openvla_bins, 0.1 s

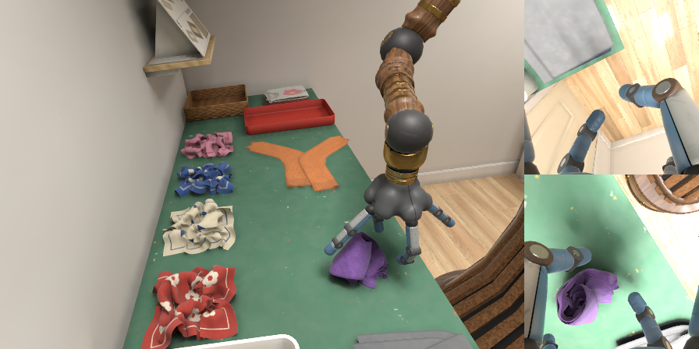R 293 153 798, 9 82 56, 21 54 -82, 80, tips 0 -50 179, 146 0 158, 0 49 179, -146 0 157. L 339 252 243, 10 85 52, 91 -29 29, 35, tips 0 28 179, 146 0 157, 0 -27 178, -143 0 160. Base. Camera 644, -10 -84 -52

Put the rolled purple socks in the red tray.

127 127 127 126 128 128 111 128 128 128 128 128 128 128 128 128 128 128 128 128 128 128 128 128 128 46 128 128 128 128 128 128 128 128 128 128 128 128 128 128 128
